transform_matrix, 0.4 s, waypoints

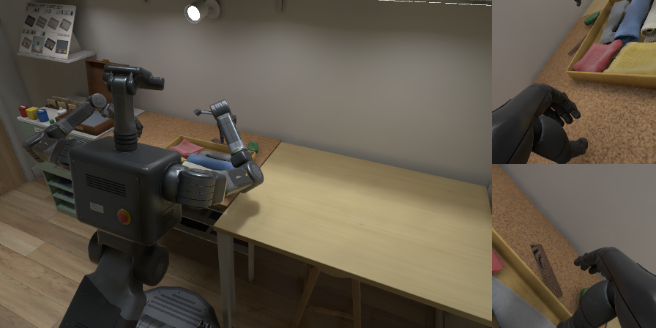R 658 -6 883, 17 5 -98, 94 29 18, 96, tips 15 -12 123, 21 105 124, 4 106 125, -13 107 122, -28 104 102. L 515 408 852, 3 -10 -99, -75 65 -9, 30, tips 15 -25 125, 21 -69 126, 4 -69 126, -12 -70 122, -27 -72 110. Base. Camera -577 -663 1602, 77 34 -54, 40 -92 -1
right matrix: -0.294 0.941 0.167 0.658 0.956 0.289 0.054 -0.006 0.003 0.175 -0.985 0.883; gripper: 0.096; thumb: 0.015 -0.012 0.123; index: 0.021 0.105 0.124; middle: 0.004 0.106 0.125; ring: -0.013 0.107 0.122; little: -0.028 0.104 0.102
left matrix: -0.657 -0.753 0.032 0.515 -0.752 0.651 -0.103 0.408 0.057 -0.092 -0.994 0.852; gripper: 0.030; thumb: 0.015 -0.025 0.125; index: 0.021 -0.069 0.126; middle: 0.004 -0.069 0.126; ring: -0.012 -0.070 0.122; little: -0.027 -0.072 0.110
base: 0.000 0.000 0.000

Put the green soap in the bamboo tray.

right matrix: -0.359 0.931 0.073 0.736 0.933 0.358 0.021 -0.073 -0.007 0.076 -0.997 0.862; index: 0.021 0.105 0.125; middle: 0.004 0.107 0.125
left matrix: -0.657 -0.753 0.027 0.516 -0.751 0.652 -0.103 0.407 0.060 -0.088 -0.994 0.849; little: -0.027 -0.073 0.109
